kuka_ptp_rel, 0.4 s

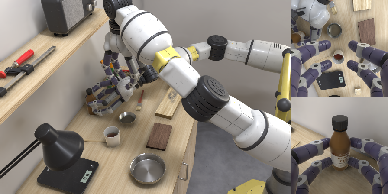R joints 96 0 -92 61 -128 29 -44, 1039 278 61, 72 60 -34, 65 -76 1, 40, tips 29 -31 233, 29 35 233, -29 34 233, -29 -31 233. L joints 128 18 -102 45 -64 114 -160, 815 308 287, 1 0 -100, -99 15 -1, 43, tips 30 34 234, 29 -34 235, -29 -33 234, -29 34 235. Torso joints 407. Camera 298 1225 1017, 33 -71 -62, -92 -39 -4

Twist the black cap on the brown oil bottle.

R: PTP_REL {A1 -0.06, A2 -0.01, A3 -0.01, A4 -0.02, A5 -0.06, A6 -0.04, A7 0.03}
R: GRIP(30.3)
R: SET_thumb({thumb_x 0.3, thumb_y -33.2, thumb_z 13.2})
R: SET_index({index_x 0.0, index_y 53.0, index_z 25.1})
R: SET_middle({middle_x 0.0, middle_y 47.9, middle_z 21.1})
R: SET_ring({ring_x 0.0, ring_y -47.2, ring_z 20.2})
L: PTP_REL {A1 -0.02, A2 -0.05, A3 -0.01, A4 -0.07, A5 -0.01, A6 0.01, A7 -0.04}
